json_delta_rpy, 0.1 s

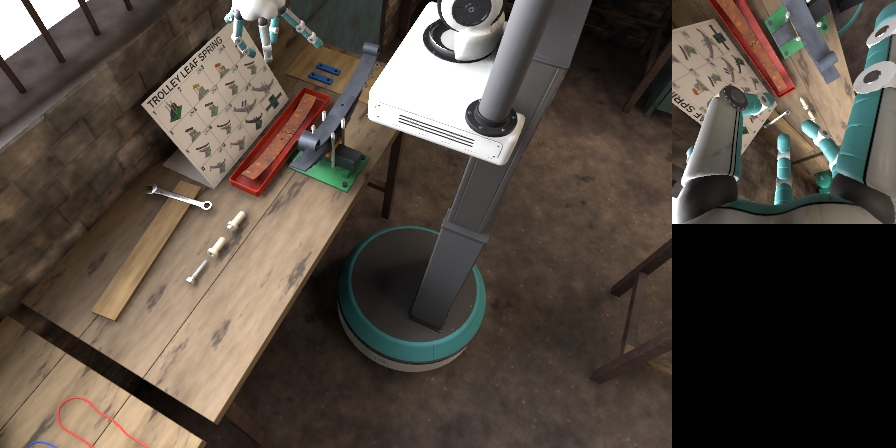R 457 122 1279, 0 0 -100, -6 100 0, 49, tips 0 -32 147, 113 -37 129, 19 26 147, -19 27 147, -113 -37 129. Base. Camera -74 830 1923, 24 -47 -85, -89 -45 0

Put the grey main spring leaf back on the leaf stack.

{"arm": {"position": {"x": -0.5, "y": 0.6, "z": 0.1}}, "base": {"forward": -24.4, "left": 8.2, "turn_left": 0.0}}
